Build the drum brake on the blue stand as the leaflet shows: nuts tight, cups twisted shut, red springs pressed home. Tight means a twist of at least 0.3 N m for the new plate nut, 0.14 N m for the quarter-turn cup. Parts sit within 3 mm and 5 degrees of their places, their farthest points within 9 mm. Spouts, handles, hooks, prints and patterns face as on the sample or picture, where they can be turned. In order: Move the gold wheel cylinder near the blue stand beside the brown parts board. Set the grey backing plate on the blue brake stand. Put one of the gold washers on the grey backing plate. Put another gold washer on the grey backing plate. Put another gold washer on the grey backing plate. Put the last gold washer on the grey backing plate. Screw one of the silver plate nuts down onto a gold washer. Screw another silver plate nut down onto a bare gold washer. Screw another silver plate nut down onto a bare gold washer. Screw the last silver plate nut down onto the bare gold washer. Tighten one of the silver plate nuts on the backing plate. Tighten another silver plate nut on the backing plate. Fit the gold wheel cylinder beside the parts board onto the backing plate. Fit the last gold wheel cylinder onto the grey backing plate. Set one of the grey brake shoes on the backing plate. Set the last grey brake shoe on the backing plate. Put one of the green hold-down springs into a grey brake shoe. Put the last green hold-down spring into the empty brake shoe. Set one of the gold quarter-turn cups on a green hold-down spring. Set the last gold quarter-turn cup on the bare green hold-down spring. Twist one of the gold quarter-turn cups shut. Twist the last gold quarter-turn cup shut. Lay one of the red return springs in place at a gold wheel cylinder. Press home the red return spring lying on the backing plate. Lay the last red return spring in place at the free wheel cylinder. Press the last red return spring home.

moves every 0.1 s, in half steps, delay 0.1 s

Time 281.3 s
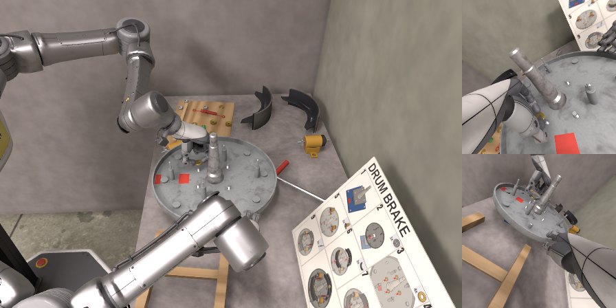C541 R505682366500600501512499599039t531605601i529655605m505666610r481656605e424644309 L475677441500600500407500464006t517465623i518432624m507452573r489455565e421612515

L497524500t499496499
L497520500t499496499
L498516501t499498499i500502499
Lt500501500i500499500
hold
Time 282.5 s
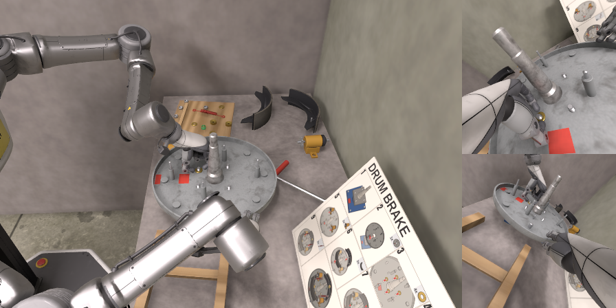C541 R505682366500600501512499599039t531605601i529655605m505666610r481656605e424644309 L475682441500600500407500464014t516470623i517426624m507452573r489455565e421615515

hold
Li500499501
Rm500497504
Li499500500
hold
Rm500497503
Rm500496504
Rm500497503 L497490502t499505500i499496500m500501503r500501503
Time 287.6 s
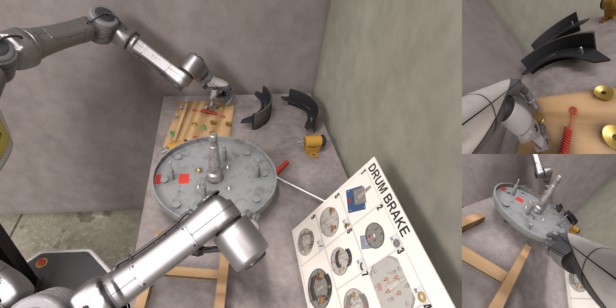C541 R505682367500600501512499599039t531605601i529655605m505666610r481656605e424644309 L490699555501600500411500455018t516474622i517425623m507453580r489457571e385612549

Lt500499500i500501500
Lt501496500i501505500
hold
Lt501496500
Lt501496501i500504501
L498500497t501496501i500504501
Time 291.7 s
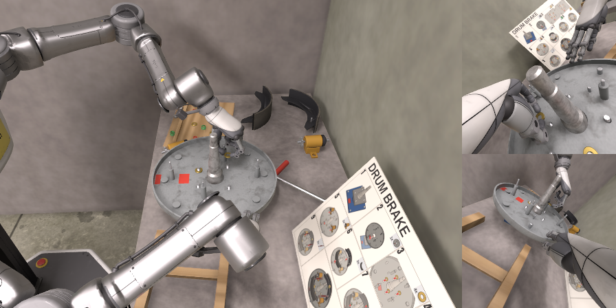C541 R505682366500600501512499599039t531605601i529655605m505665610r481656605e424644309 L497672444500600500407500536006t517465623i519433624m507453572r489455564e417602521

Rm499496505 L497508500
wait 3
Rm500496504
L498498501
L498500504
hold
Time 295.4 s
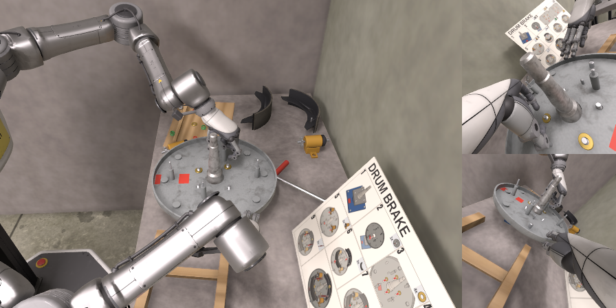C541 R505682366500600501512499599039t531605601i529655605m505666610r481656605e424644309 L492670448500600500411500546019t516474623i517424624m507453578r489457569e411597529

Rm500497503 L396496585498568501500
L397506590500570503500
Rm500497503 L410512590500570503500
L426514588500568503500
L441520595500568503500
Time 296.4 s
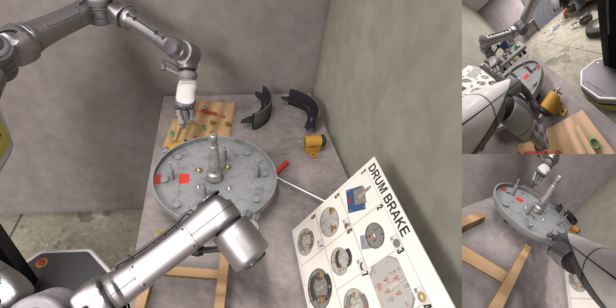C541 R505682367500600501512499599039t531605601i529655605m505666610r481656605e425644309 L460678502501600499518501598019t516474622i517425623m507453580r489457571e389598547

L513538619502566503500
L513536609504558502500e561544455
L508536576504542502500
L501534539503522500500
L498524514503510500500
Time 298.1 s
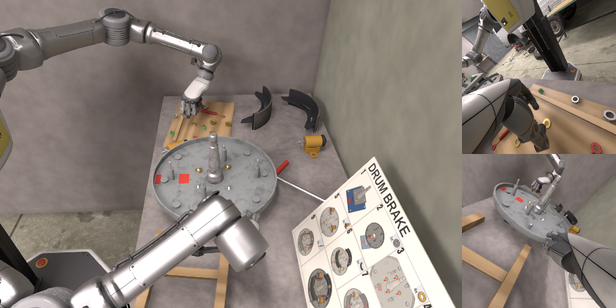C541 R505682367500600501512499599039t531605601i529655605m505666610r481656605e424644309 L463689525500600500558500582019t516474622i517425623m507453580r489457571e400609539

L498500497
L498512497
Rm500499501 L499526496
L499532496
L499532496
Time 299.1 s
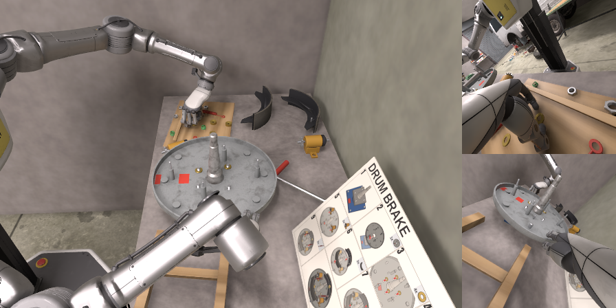C541 R505682366500600501512499599039t531605601i529655605m504666610r481656605e424644309 L463699525500600500558500582018t516474622i517425623m507453580r489457571e402616537

hold
Lt500496500i500503501
Rm500497504 Li501504501
Lt501496501
L498502501t501496500i501504500
Lt501495500i500504500
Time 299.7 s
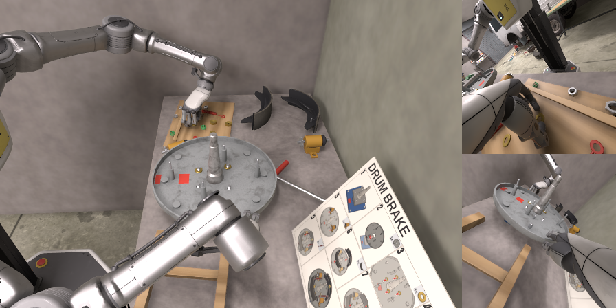C541 R505682366500600501512499599039t531605601i529655605m504666610r481656605e424644309 L463699525500600500558500582012t516469622i518429623m507453580r489457571e402616537

Lt501495500i500504501
Rm500497503 Lt501495500i500504501
Lt501495500i500504501
Lt500499500i500501500
Lt500496498i500504498m500500499r500500499
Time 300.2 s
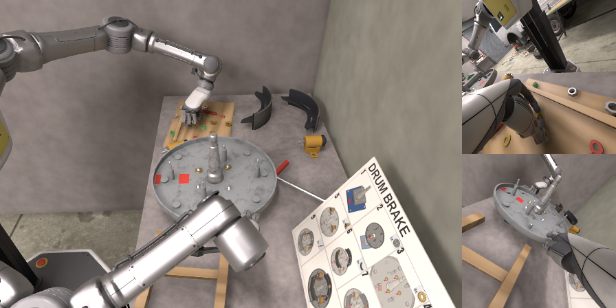C541 R505682366500600501512499599039t531605601i529655605m505666610r481656605e424644309 L463699525500600500558500582006t517464623i518432624m507453580r489457571e402616537

Lt500495498i501505498m500500496r500500497
hold
Lm500500496r500500497
Lm500500497r500500497
Lm500500497r500500497
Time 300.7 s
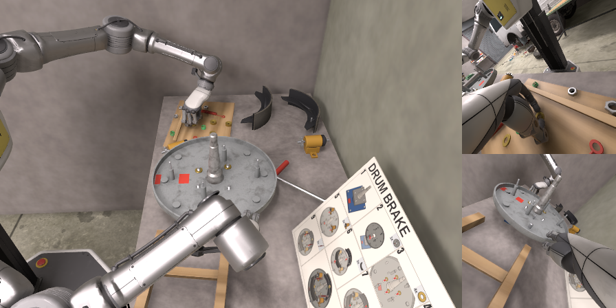C541 R505682366500600501512499599039t531605601i529655605m505666610r481656605e424644309 L463699525500600500558500582006t517464622i518432623m507453574r489456567e402616537

Rm500496504 Lm500500497r500499497
hold
L499488498m500499497r500499498
L498472494e503482500
L495458476500508500500t500496499r500499498e503470500
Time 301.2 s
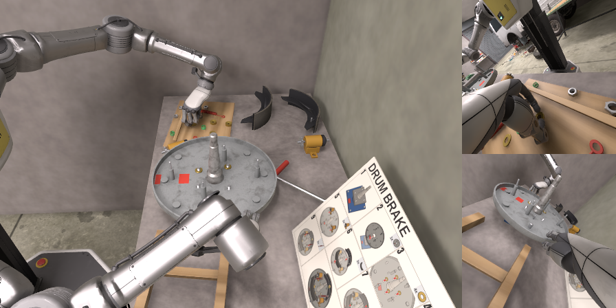C541 R505682367500600501512499599039t531605601i529655605m505665610r481656605e424644309 L463696524500600500558500581006t517464622i518432624m507452570r489455563e401614537

L491450454500516500500t500497499i500503499m500500501r500499500
Rm500496505 L490452425500526500500m500500502r500500501
L489458407500532500500m500500503r500501502
Rm500497504 L488472405500530500500r500501502
L488488419501526502500e528498474
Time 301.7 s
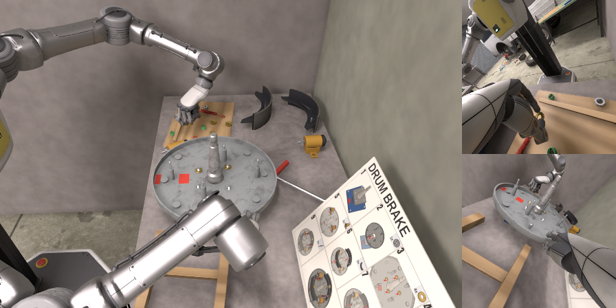C541 R505682366500600501512499599039t531605601i529655605m505666610r481656605e424644309 L461687506500600500574500567006t517464622i518432624m507452573r489455564e403608537

L491504447500518500500t500496499i501504499e524502478
L496514474498510501500t500497499
L497512492t500497499
Rm499497503 L498508497t500497499i500503498
hold
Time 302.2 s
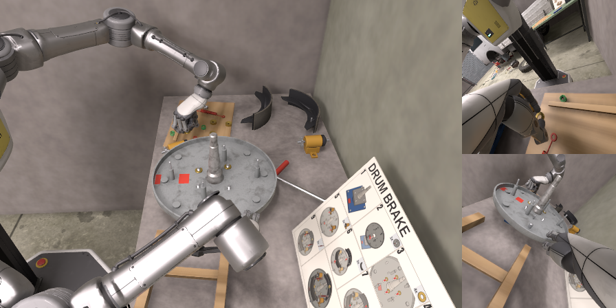C541 R505682367500600501512499599039t531605601i529655605m505666610r481656605e424644309 L460690499500600500580500560006t517465622i518432624m507452573r489456565e406608534

hold
hold
R496500498 B501500500
R492500499 B503500500
R488500497 B505500500
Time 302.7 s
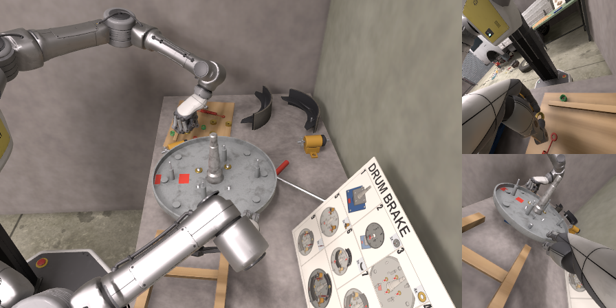C541 R505682366500600501512499599039t531605601i529655605m504666610r481656605e425644309 L461689499500600500580500560006t517465622i518432623m507452573r489456565e406608534

R483500497 B507500500
R480500497 B509500500
R475500496 B511501500
R472500496m501497504 B513501500
R469500495 B514501500
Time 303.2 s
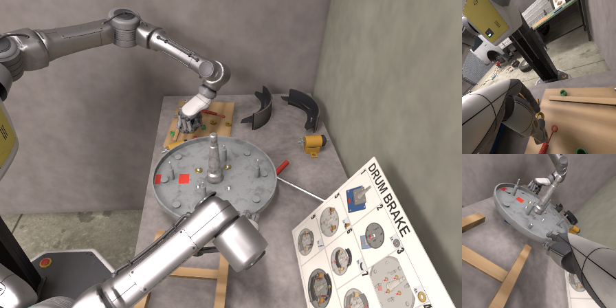C541 R504682366501600501512499599039t531605601i529655605m504666610r481656605e426646305 L466689500500600500580500560006t517465622i518432623m507452573r489456565e411608535

R468500496 B516500500
R466500495 B516500500
R465500496m501496504 B517500500
R465500496 B516501500
R465500496m500497503 B517501499
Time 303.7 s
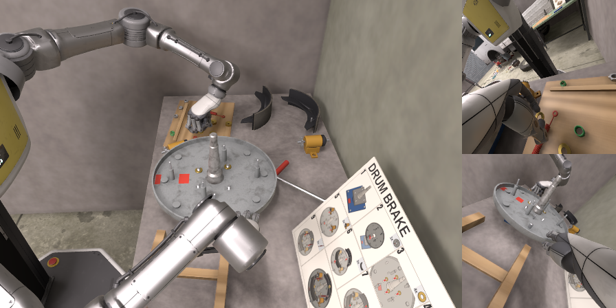C541 R505682366501600501512499599039t531605601i529655605m505665611r481656605e429649300 L474690500500600500580500560006t517465622i518432623m507452573r489456565e419608535

R466500495m500497502 B516501499
R466502495 B515501500
R469502495 B514500500
R472500496 B513500500
R478498496m500498502 B511500500
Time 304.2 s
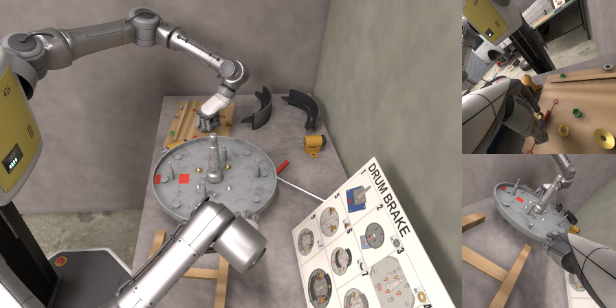C541 R505682366501600501512499599039t531605601i529655605m505665609r481656605e432651296 L482690501500600500580500560006t517465622i518432623m507452573r489456565e427608536

R480500497 B508501500
R483500497 B506500500
R489498498m499499502 B504500500
L497496500
Rm500498503
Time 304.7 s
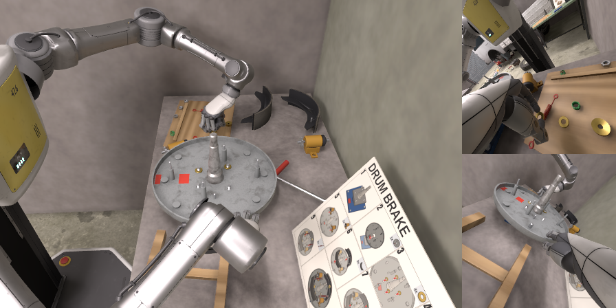C541 R505682366500600501512499599040t531605601i529655605m505666609r481656605e433652295 L484689501500600500580500560006t517465622i518432623m507452573r489456565e430608536

Rm500496505
hold
hold
hold
R499498498500500500500 L495484484500506500500
L494466465500512500500
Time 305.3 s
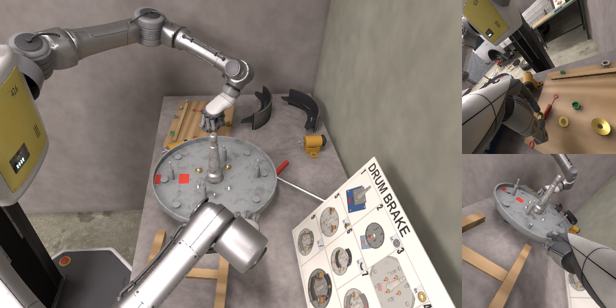C541 R505682366500600501512499599039t531605601i529655605m505665611r481656605e433652295 L484689500500600500581500559006t517465622i518432623m507452573r489456565e430608536

L492444441500520500500
L489428424500526500500
R497500500 L487416411500530500500e530462466
L488412405500532500500e540460456
Rm499498502 L488410402500532500500e542462449
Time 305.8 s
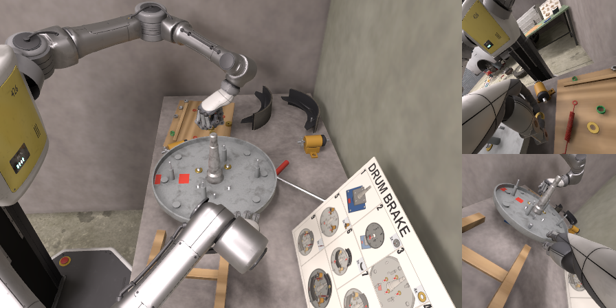C541 R505682366500600501512499599039t531605601i529655605m505665611r481656605e433652295 L482671481500600500592500539006t517465622i518432623m507452573r489456565e436599530

L487412401500534500500t500496499i501504499e545462440
L486416399498534501500t500495499e547464432
Rm500499502 L485418395498536501500t500495498i501505498m500500499r500499499
L487420393500536500500t500494498i501506498m500500498r500499498
L486424392500536500500t500494498
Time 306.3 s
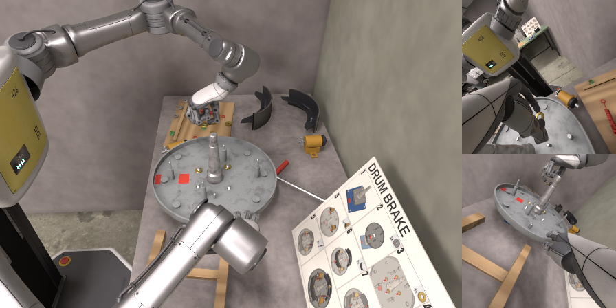C541 R505682366500600501512499599039t531605601i529655605m504666611r481656605e433652295 L480651457500600500599500512006t517464622i518432624m507452572r489455564e446589514

L484430390498536501500t500494498m500500498e540448399
Rm500495505 L486444392498538501500t500495498i501505498r500500499e534442391
L487478403500534500500t500495498i501506498e530470399
Rm500496503 L488518419500528500500t500496499i500504499m500500501r500500501e525500415
Rm501500500 L492554449500518500500t500496499i500505498e518512440
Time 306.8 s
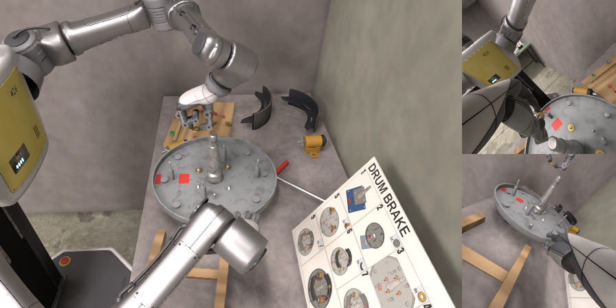C541 R505682366500600502512498599039t531605601i529655605m504664612r481656605e433652295 L476640428500600500598500478006t517464622i519432624m507452570r489455562e454580490

Rm501500499 L494574472500510500500t500497499i500504498m500500502e515530462
L496586491497504500500t500497499r500501501e513546483
Rm500499500 L497590500t500496499m500500502r500501501e511554492
Rm500498502 L497588502499500498500t500495498i501504498e510554493
Rm500500501 L497584502t500495498i501505498m499500500e509554491
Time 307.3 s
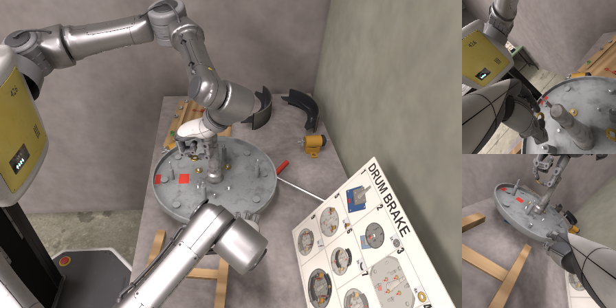C541 R505682366500600501512499599039t531605601i529655605m505665610r481656605e433652295 L476660424499600500596501473006t517465623i518432624m507452573r489455564e457590485

L497568502t500494498m500500498r500499499
Rm500499501 L497550502t500494498i501506498
L498524501t500494498m500500498r500499498
L497508502t500496499i501504499r500500499
Rm499498502 Lt500496499m500500501r500500501
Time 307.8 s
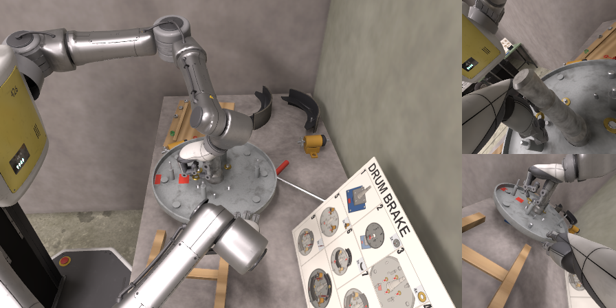C541 R505682366500600501512499599039t531605601i529655605m505665610r481656605e433652295 L476673424500600500596500474006t517464622i519432624m507452570r489454563e458597484

Rm499498503 Lt500496499m500500502r500501502
Lt500496499i500504498
Lt500496499m500500502
Rm500499501
hold
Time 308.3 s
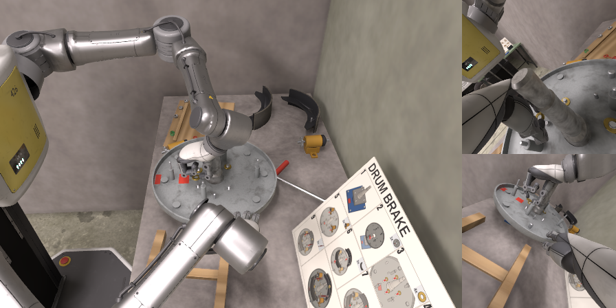C541 R505682366500600501512499599039t531605601i529655605m504665611r481656605e433652295 L476673424500600500596500474006t517465623i518432624m507452573r489455564e458597484

hold
hold
L498498504
Rm500499501 L499498506
hold
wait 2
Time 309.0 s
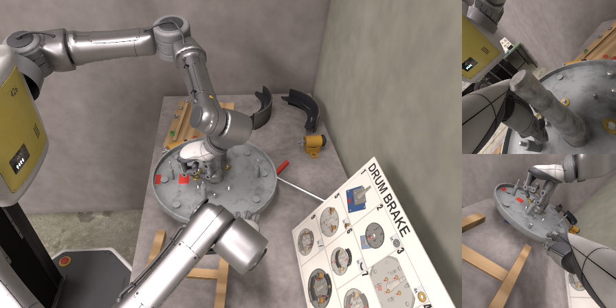C541 R505682366500600501512499599039t531605601i529655605m505665610r481656605e433652295 L476673425500600500596500474006t517465623i518432624m507452573r489455564e458597485

L500514500
L503530500
L501534502
L500526500
L498522501
L498520501t500497499i500503499r500500501e503508490
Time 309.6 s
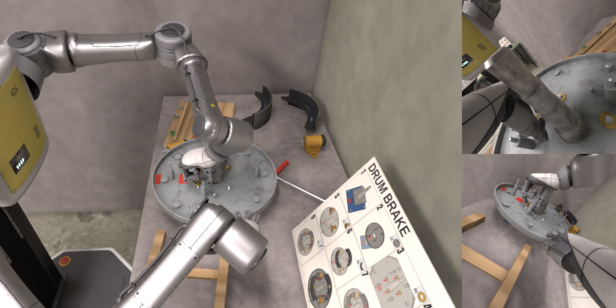C541 R505682366500600501512499599039t531605601i529655605m505665610r481656605e433652295 L477680424500600500596500474006t517465623i518432624m507452573r489455564e458602483

Rm500500501 L497512502t500499500i500501500r500500501e501506494
Lt500501500i500499500r500500499
Li500499500r500500499
Rm500497503 Lt500502500i500498500
Rm500496504 Li500498500
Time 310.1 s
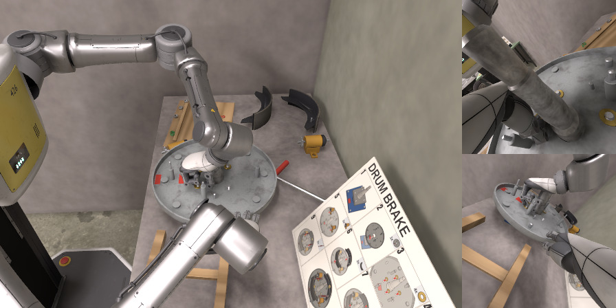C541 R505682366500600501512499599039t531605601i529655605m505666610r481656605e433652295 L477682424500600500596500474007t517465623i518431624m507452573r489455564e458603483

Rm500497503 Lt499504500i499496500
Rm501500499 Lt499504500m500500503r500501503
Rm501500500 Li500499500m500501504r500501505
Lm500501505r500501505
Lr500500504
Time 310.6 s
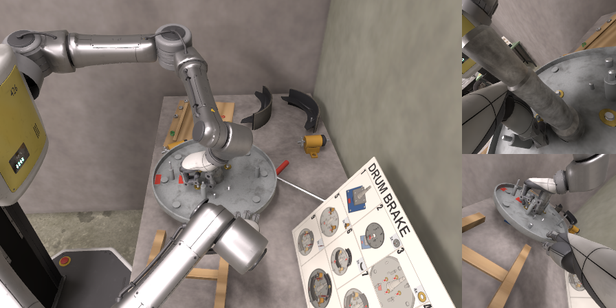C541 R505682366500600501512499599040t531605601i529655605m505666609r481656605e433652295 L477682424500600500596500474013t516470623i518428624m507453578r489457569e458603483

Rm500499501 Lm500500502
hold
R498498501 L498498501m500500501
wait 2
Rm500499502
L498494501
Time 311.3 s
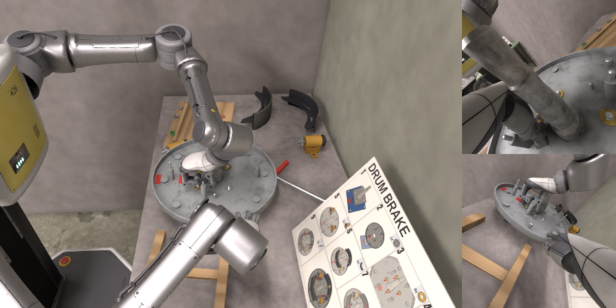C541 R505682366500600501512499599040t531605601i529655605m505666609r481656605e433652295 L477682424500600500596500474013t516470623i518428624m507453580r489456571e458603483

Rm500499501 L497476502
Rm499496504 L497452502
Rm499499501 L498422501e496454505
Rm499500499 L498398501e495440504
Rm500501498 L498378501e492430503
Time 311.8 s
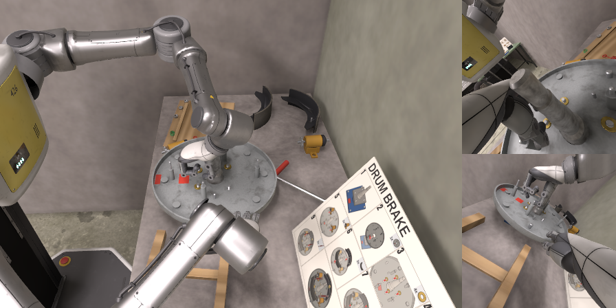C541 R505682366501600502512498599039t531605601i529655605m504664612r481656605e433652295 L477664424501600500596499474013t516470623i518428624m507453580r489456571e458594485

Rm500500498 L500370503e491432501
Rm500500497 L500370510500498500500e488430504
L500378520501496502500t500501500i500499500e484436509
Rm500500497 L500404547501488502500t499504500i499496500e479450535
Rm500499499 L502438575501480502500e475470560
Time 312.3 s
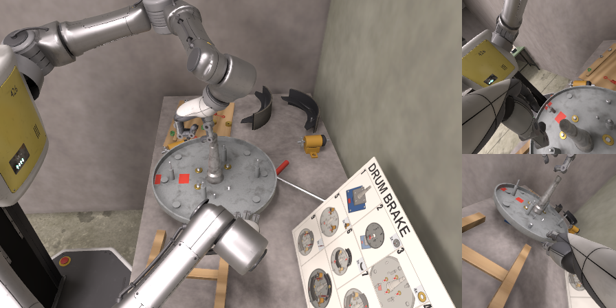C541 R505682366500600501512499599039t531605601i529655605m505665609r481656605e433652295 L477637429501600500597500477015t516471623i518427624m507453580r489456571e453576489

Rm500498502 L505486602498474501500e472496584
Rm500499503 L506526617498470501500e471516593
L505554620501468502500e470532591
Rm500500501 L506564617501470502500e468536582
Rm500499502 L507570611500472500500e466540576
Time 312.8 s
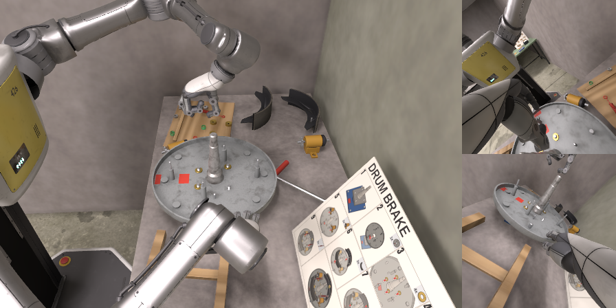C541 R505682366500600501512499599039t531605601i529655605m505665610r481656605e433652295 L479643457500600500600500503019t516474623i517424624m507453580r489456571e445579513

L506572610500472500500e466540569
Rm500499502 L504574608502470499500e467538561
Rm500501500 L504576608502472499500
L505578605502472499500
Rm500501499 L505582602500472500500
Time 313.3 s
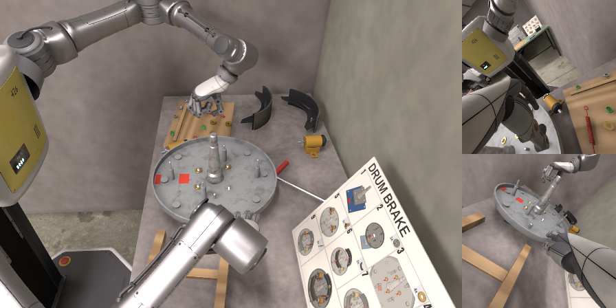C541 R505682366500600501512499599040t531605601i529655605m505666610r481656605e433652295 L481663484500600500596500528019t516474623i517424624m507453580r489456571e435589530

Rm500497503 L506584600500474500500e478544531
Rm500496504 L505582598502476499500e485544523
Rm500500499 L504574591502476499500e486540518
Rm500502497 L504568576502480499500e490540510
L502554548500486497500e500532503
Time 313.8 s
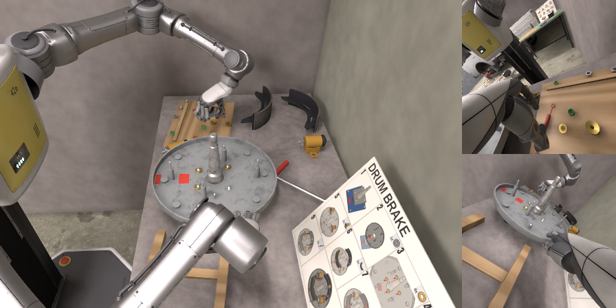C541 R505682366501600501512499599039t531605601i529655605m505664612r481656605e433652295 L482683509499600499587501548019t516474623i517424624m507453580r489456571e430599536

Rm500502496 L500540520
Rm500502496 L499520506
Rm500502496 L497508500502500499500
Rm500501496
hold
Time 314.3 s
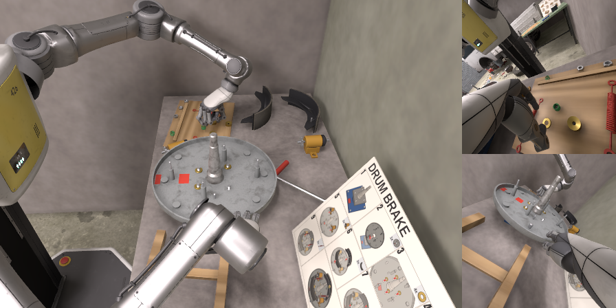C541 R505682366500600501512499599040t531605601i529655605m505666610r481656605e433652295 L482689512500600500586500551019t516474623i517424624m507453580r489456571e430603537

Rm500499498
hold
Rm500498504
hold
Rm500500502 L498496497
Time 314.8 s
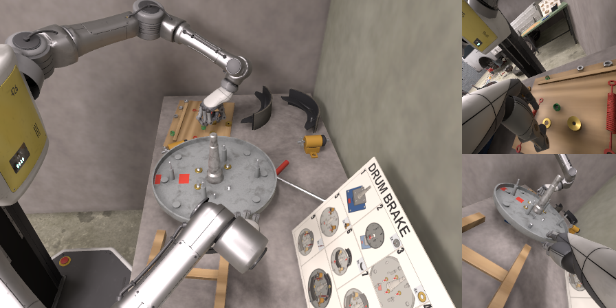C541 R505682366500600501512499599039t531605601i529655605m505665610r481656605e433652295 L482689512500600500586500551019t516474623i517424624m507453580r489456571e430602537

Rm500499502
Rm500501500
hold
Rm500501499
Rm500499501
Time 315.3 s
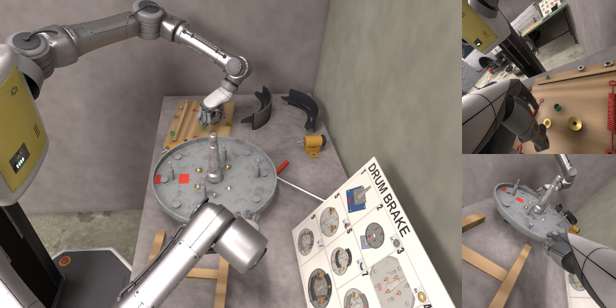C541 R505682366500600501512499599040t531605601i529655605m505667609r481656605e433652295 L482689511500600500586500551019t516474623i517424624m507453580r489456571e430602537

Rm500499500 L498506497
L498522497
Rm500499500 L496534498
Rm500501498 L496536498
L496532498
Rm500501497 L499528498
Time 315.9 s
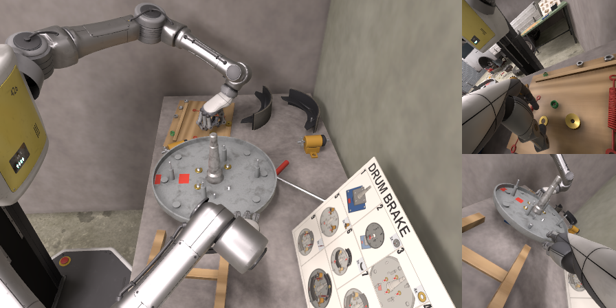C541 R505682366500600501512499599039t531605601i529655605m505665612r481656605e433652295 L482696511500600500586500551019t516474623i517424624m507453580r489456571e431607536

Rm500501497 L497520500
Rm500501496 L497508500
Rm500502495 L497502500
Rm501503494 Lt500500499
Rm500501499 Lt501496500i501503501
